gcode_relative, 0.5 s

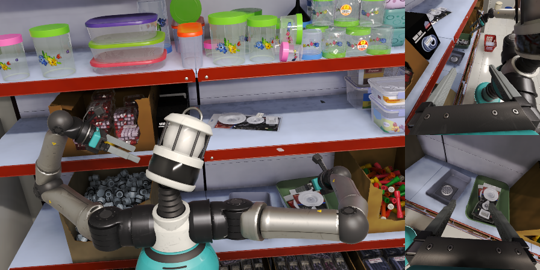R 344 -476 941, 76 17 -63, 29 -95 9, 80. L 195 113 1210, 18 -78 -59, -96 -28 8, 80. Camera -871 -99 1768, 90 0 -43, -3 -100 -7

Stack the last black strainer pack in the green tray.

T1 G91 G1 X-62.8 Y37.8 Z93.9 A-1.0 B-4.2 C14.6 S79.9
